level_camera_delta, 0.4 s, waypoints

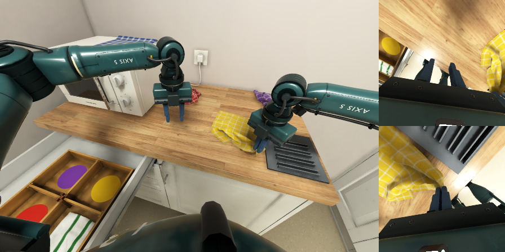R 229 365 296, 0 100 0, 52 0 -85, 3. L -51 307 383, -1 100 0, 99 1 13, 36. Base. Head 8 42. Camera 584, 0 67 74, 100 0 0

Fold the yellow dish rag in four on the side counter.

R515498478500470500503 L565519527501501499500 B500500500 E501500
